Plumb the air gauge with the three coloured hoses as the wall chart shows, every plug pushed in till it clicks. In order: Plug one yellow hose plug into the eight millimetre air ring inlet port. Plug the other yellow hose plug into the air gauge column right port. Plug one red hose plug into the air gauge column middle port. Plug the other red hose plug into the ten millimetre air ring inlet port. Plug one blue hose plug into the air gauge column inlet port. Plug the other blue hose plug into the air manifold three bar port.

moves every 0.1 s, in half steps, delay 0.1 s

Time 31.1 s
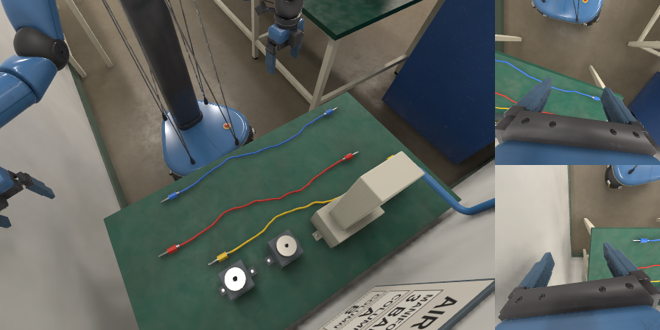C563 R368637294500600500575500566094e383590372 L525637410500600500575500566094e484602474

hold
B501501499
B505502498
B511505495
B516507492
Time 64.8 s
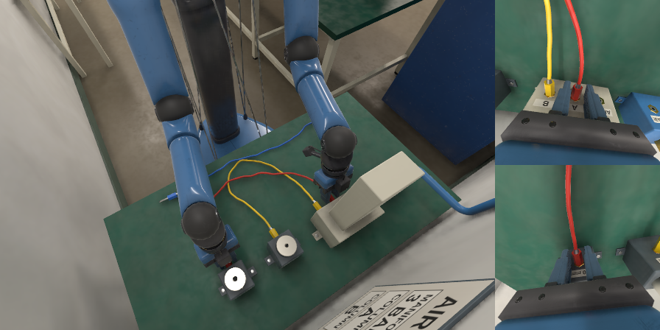C563 R482679268513597478586500551028e449627357 L559679313513597478586500551028e537624406

R497476505 L498470509500498500500
R492464510500506500500 L499458521500492500500
R487458516500516500500 L501452537500484500500
R474460527500532500500 L507460560500470500500
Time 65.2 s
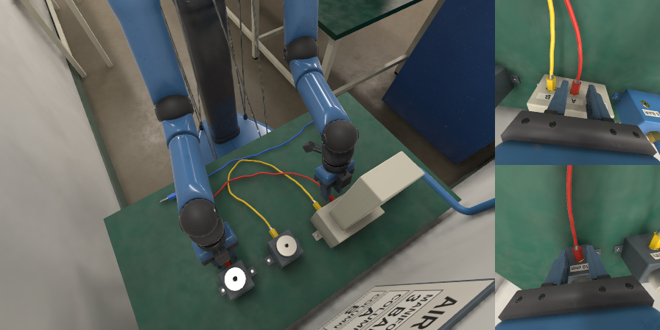C563 R482676269513597478586500551036e449627358 L558675315513597478585500552036e537625407

R463466540500544500500 L516476580502456500500
R452480553500550500500 L521488594502452500500
R445492559500552500500 L523496599500450500500
R441500562500552500500 L521502602500448500500
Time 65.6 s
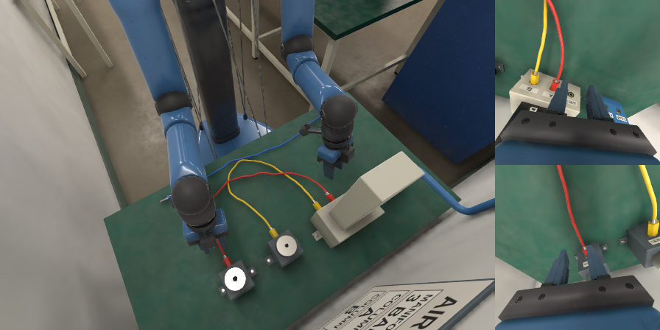C563 R474668278506596474598500522036e446631366 L561667332519597483566500575036e536630418

R441502562502552501500 L520502602502448500500
R441502562502552501500 L520504602502450500500
R442504564500552500500 L519504600502450500500
R442504566500550500500 L517504601502448500500
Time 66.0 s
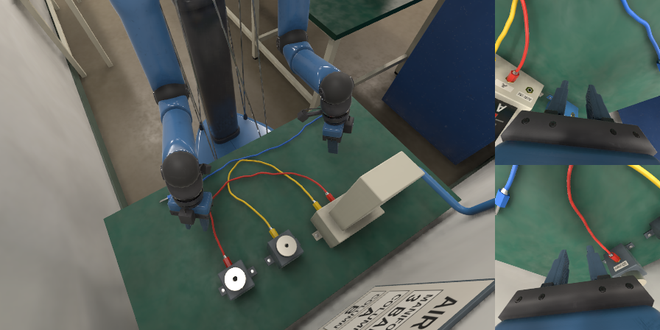C563 R463667290497597474599500487036e442635380 L565667351524597490538500593036e534635434

R442504564500550502500 L518504603500448500500
R444506564500552502500 L518504603500450500500
R446510563500552500500 L517506599502450500500
R450520556502550500500 L514514596502450500500
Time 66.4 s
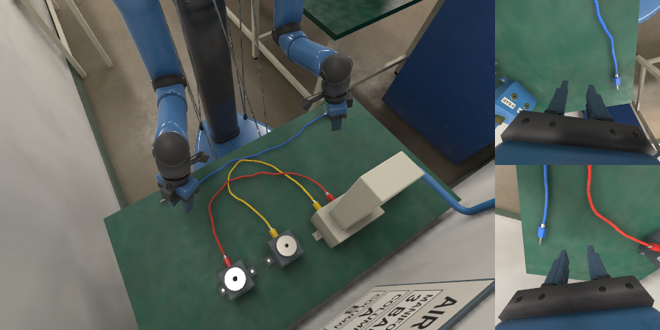C563 R448669306486596478584500445036e438636393 L569668376525597500495501600036e530636448

R458528548502550501500 L512524588502450500500
R468532537500546502500 L505534571502454500500
R476532529500540500500 L503536551500462500500
R485528520500526500500 L502532534500476500500
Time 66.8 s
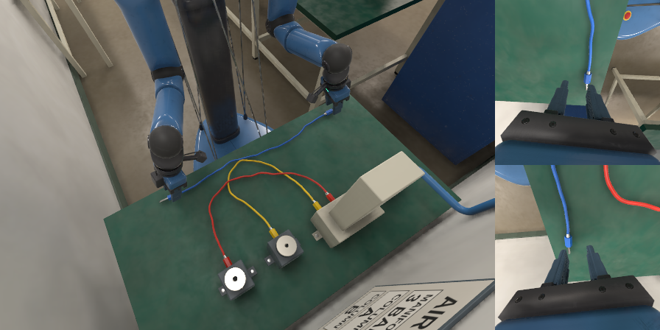C563 R439674317479597485558500418036e436636402 L572673395523597511459500591036e526636459

R490518511500510500500 L500524523502490500500
R495510505 L499512511
hold
hold
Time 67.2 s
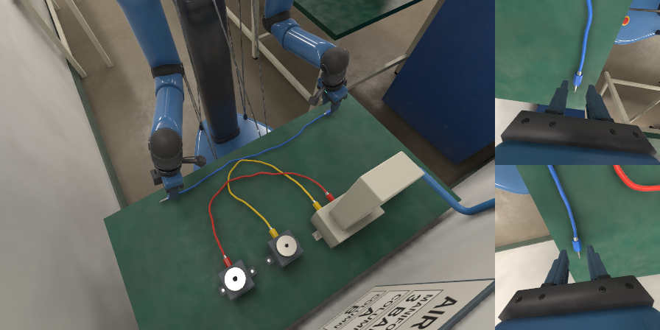C563 R436679320477597488547500412036e435636404 L572679401522597514449500586036e523635463

hold
R500518500500506500500 L499518502
R498536500500510500500 L499538502
R498544500 L499544502
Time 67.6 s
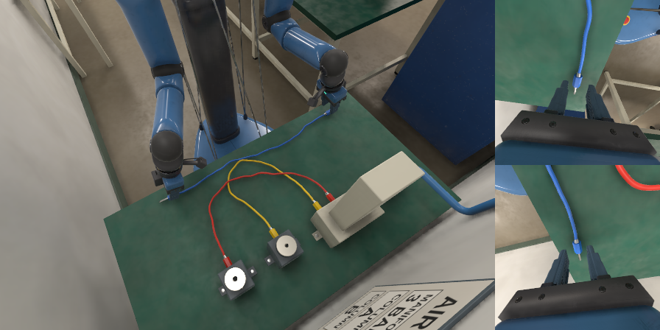C563 R436682320477597488545500411036e435636404 L572682401522597514449499586036e523635464

R500540502500502500500 L498540500
R500524502 L498526500
hold
R500500500
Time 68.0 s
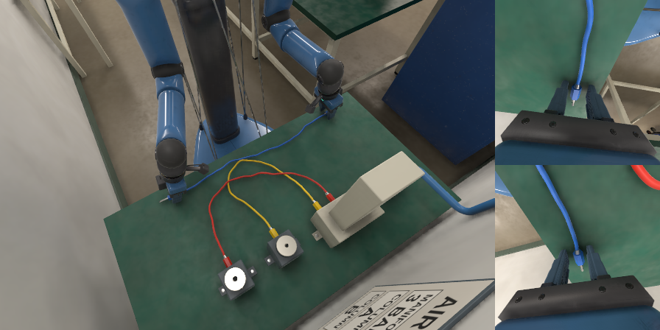C563 R436688320477597489543500410036e435636405 L572689401522597514449499586036e523635464

hold
R500500500500500500464 L500498500500500500464
hold
L500500500
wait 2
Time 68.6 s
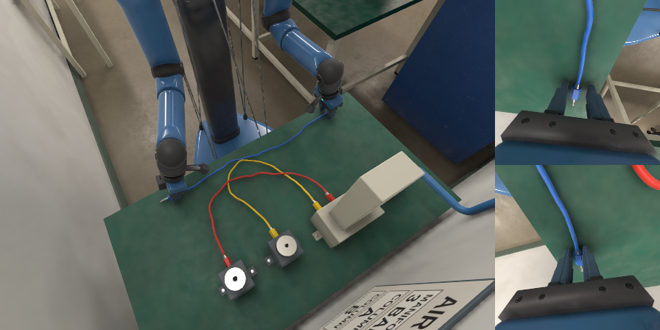C563 R436689320477597489543500410018e435636405 L571688401522597514449500586036e523635465

hold
hold
hold
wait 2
R501480506500498500500 L498480499500502500500
